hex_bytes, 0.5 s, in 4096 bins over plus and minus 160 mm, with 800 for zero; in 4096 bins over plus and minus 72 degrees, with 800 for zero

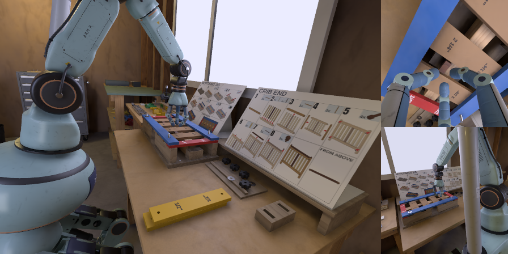R -48 218 797, 0 100 1, 84 0 54, 21, tips 0 -19 146, 16 9 147, -16 9 147. Base. Camera 340, 2 28 96, 100 -8 0

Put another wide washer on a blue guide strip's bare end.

2218E38657FF8087BDD8F800800800800800800800800800800800800
